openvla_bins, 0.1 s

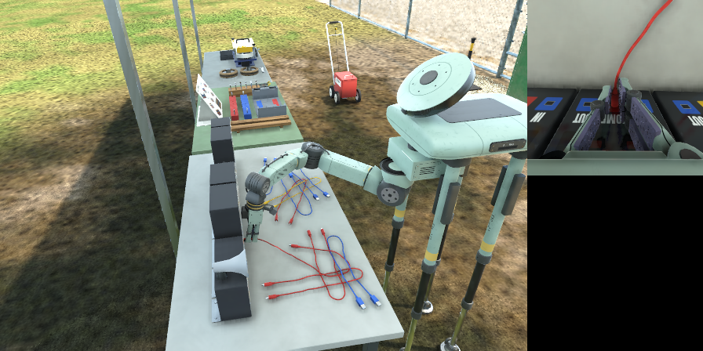R -48 237 1373, -11 85 51, 14 52 -84, 12. Base. Camera 1808, -7 -84 -53

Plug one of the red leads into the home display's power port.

127 128 128 127 128 128 0 128 128 128
